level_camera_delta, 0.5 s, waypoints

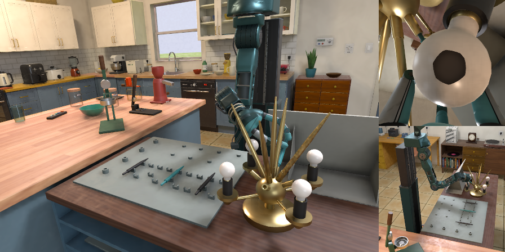R 275 300 703, 81 48 -35, 44 -10 89, 18, tips 0 -17 153, 16 10 153, -14 8 153. Base. Camera 481, -2 31 95, 100 6 0

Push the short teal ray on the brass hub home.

R502499498500500500482t500512499i499499499m509495499 B500500500
